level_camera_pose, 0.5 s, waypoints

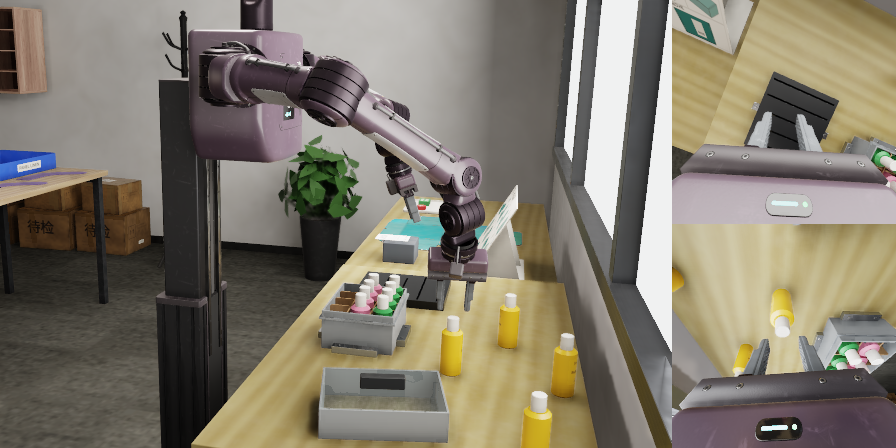R 243 476 1377, 4 94 34, -99 0 11, 42. L 219 416 1912, 34 94 2, 9 -1 -100, 35. Base. Camera 624, 0 23 97, 100 -2 0
R561619594504594534401500511042 L555604728534594502509499400035 B500500500

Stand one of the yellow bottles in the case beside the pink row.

R561625594503594534400500509042 L555604728534594503510499400035
